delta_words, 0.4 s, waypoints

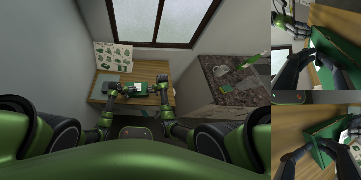R 131 787 400, -56 82 9, -81 -57 13, 16, tips 0 -17 145, 12 16 146, -12 16 146. L -5 761 404, 82 47 32, -44 88 -17, 0, tips 0 8 146, 12 -8 147, -12 -8 147. Base. Camera 864, 0 88 47, 100 0 0

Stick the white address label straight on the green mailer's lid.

R close 1t500500500i500500500m500500500 L right 4 near 2 ccw 3 open 1t500497499i500503499m500502500 B500500500
